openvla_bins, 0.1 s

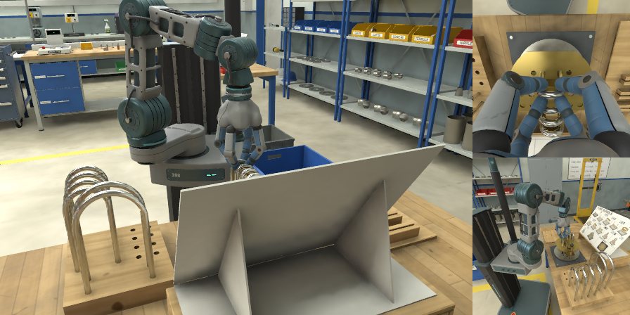R 10 10 947, 2 93 37, 90 14 -40, 23, tips 0 -21 157, 22 0 157, 0 21 157, -22 0 157. Base. Camera 561, -2 -93 -37

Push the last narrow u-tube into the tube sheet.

128 123 126 128 128 128 44 128 125 128 131 128 128 128 132 128 125 128 128 128 128 128
